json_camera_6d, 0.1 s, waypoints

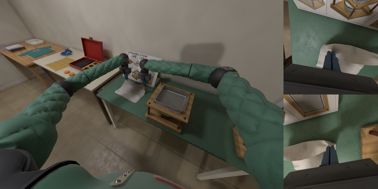R 25 -95 904, 0 70 72, 87 36 -35, 2. L -158 -169 974, 0 70 71, 87 35 -34, 2. Base. Camera 682, 0 -70 -71
{"right": {"position": [0.025, -0.095, 0.904], "rotation": [0.497, -0.623, 0.605, 0.868, 0.355, -0.347], "gripper": 0.002}, "left": {"position": [-0.158, -0.169, 0.974], "rotation": [0.493, -0.621, 0.609, 0.870, 0.353, -0.344], "gripper": 0.002}, "base": [0.000, 0.000, 0.000]}

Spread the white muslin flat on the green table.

{"right": {"position": [0.022, -0.092, 0.904], "rotation": [0.502, -0.623, 0.600, 0.865, 0.358, -0.351], "gripper": 0.000}, "left": {"position": [-0.161, -0.167, 0.975], "rotation": [0.500, -0.617, 0.608, 0.866, 0.358, -0.349], "gripper": 0.000}, "base": [0.000, 0.000, 0.001]}
